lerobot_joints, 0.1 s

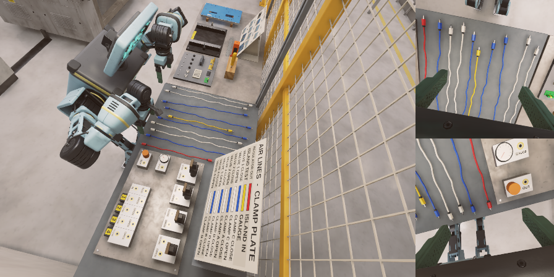R joints 156 53 -89 121 -56 103 -107, 370 -223 248, 0 0 -100, 0 -100 0, 110. L joints 160 18 -81 97 130 -104 87, 364 37 335, 0 0 -100, 0 100 0, 110. Torso joints 352. Base. Camera 714 -716 1062, -4 52 -85, 96 26 11
{"right_j1.pos": 155.7, "right_j2.pos": 52.7, "right_j3.pos": -88.7, "right_j4.pos": 121.4, "right_j5.pos": -56.4, "right_j6.pos": 102.9, "right_j7.pos": -107.2, "right_grip.pos": 100, "left_j1.pos": 159.5, "left_j2.pos": 18.4, "left_j3.pos": -80.9, "left_j4.pos": 97.0, "left_j5.pos": 130.2, "left_j6.pos": -104.0, "left_j7.pos": 86.9, "left_grip.pos": 100, "t1.pos": 351.7, "forward.pos": 0.0, "left.pos": 0.0, "turn_left.pos": 0.0}

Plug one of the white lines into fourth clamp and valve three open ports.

{"right_j1.pos": 155.7, "right_j2.pos": 52.7, "right_j3.pos": -88.7, "right_j4.pos": 121.4, "right_j5.pos": -56.4, "right_j6.pos": 102.9, "right_j7.pos": -107.2, "right_grip.pos": 100, "left_j1.pos": 159.5, "left_j2.pos": 18.4, "left_j3.pos": -80.9, "left_j4.pos": 97.0, "left_j5.pos": 130.2, "left_j6.pos": -104.0, "left_j7.pos": 86.9, "left_grip.pos": 100, "t1.pos": 351.7, "forward.pos": 0.0, "left.pos": 0.0, "turn_left.pos": 0.0}
